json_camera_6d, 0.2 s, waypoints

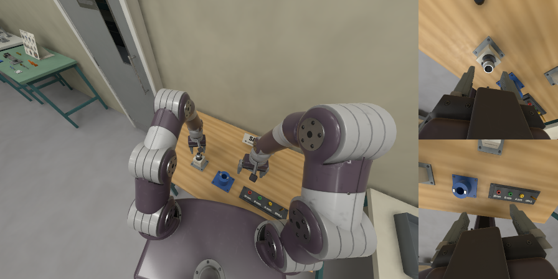R 194 157 667, 0 61 79, 98 15 -12, 94. L -68 68 846, 0 62 79, 100 -7 6, 60. Base. Camera 878, 0 -61 -80
{"right": {"position": [0.194, 0.157, 0.667], "rotation": [0.194, -0.779, 0.596, 0.981, 0.154, -0.118], "gripper": 0.094}, "left": {"position": [-0.068, 0.068, 0.846], "rotation": [-0.096, -0.782, 0.616, 0.995, -0.074, 0.060], "gripper": 0.060}, "base": [0.000, 0.000, 0.000]}

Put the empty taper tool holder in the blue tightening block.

{"right": {"position": [0.194, 0.157, 0.667], "rotation": [0.194, -0.779, 0.597, 0.981, 0.154, -0.119], "gripper": 0.094}, "left": {"position": [-0.067, 0.069, 0.851], "rotation": [-0.112, -0.784, 0.610, 0.994, -0.091, 0.067], "gripper": 0.060}, "base": [0.000, 0.000, 0.000]}
